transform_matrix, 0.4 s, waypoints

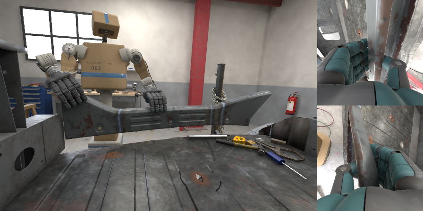R 512 -52 1089, 31 59 -74, 84 19 50, 1, tips 0 -18 179, 43 9 184, 14 9 184, -14 9 184, -43 9 184. L 407 388 1025, 77 21 -60, -60 -10 -80, 7, tips 0 23 179, 43 -10 182, 14 -10 182, -14 -10 182, -43 -10 182. Camera 1314 246 1217, -97 16 -18, 15 99 4
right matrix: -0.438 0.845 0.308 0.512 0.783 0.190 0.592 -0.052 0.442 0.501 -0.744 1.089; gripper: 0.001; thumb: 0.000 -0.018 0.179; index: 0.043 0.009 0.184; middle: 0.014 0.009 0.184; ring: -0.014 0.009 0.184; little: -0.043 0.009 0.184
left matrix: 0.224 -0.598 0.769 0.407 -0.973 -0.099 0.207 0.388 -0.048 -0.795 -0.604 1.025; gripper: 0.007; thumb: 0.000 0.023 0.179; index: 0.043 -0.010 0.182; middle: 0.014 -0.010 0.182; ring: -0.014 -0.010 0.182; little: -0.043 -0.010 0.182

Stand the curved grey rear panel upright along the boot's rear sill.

right matrix: -0.493 0.821 0.287 0.517 0.765 0.252 0.593 -0.055 0.414 0.512 -0.753 1.039; gripper: 0.000; thumb: 0.000 0.002 0.170; index: 0.043 -0.006 0.177; middle: 0.014 -0.006 0.176; ring: -0.014 -0.002 0.179; little: -0.043 -0.002 0.179
left matrix: 0.260 -0.607 0.751 0.400 -0.965 -0.129 0.230 0.387 -0.043 -0.785 -0.619 0.980; gripper: 0.000; thumb: 0.000 -0.001 0.169; index: 0.043 -0.005 0.179; middle: 0.014 -0.005 0.179; ring: -0.014 -0.005 0.179; little: -0.043 -0.005 0.179
